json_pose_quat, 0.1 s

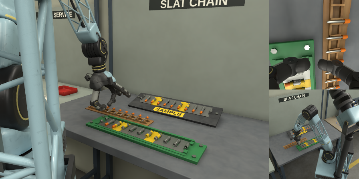R 529 -256 63, 7 -18 -98, 64 -74 18, 14, tips 0 -20 158, 30 125 157, 0 17 160, -30 124 157. Camera -375 -205 394, 95 -19 -26, -19 -98 2
{"arm": {"position": [0.529, -0.256, 0.063], "rotation": [0.095, 0.934, 0.345, 0.002], "gripper": 0.014, "thumb": [0.000, -0.020, 0.158], "index": [0.030, 0.125, 0.157], "middle": [0.000, 0.017, 0.160], "ring": [-0.030, 0.124, 0.157]}}

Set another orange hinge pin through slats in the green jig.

{"arm": {"position": [0.548, -0.257, 0.063], "rotation": [0.095, 0.976, 0.196, -0.026], "index": [0.030, 0.124, 0.158], "middle": [0.000, 0.016, 0.160], "ring": [-0.030, 0.125, 0.157]}}
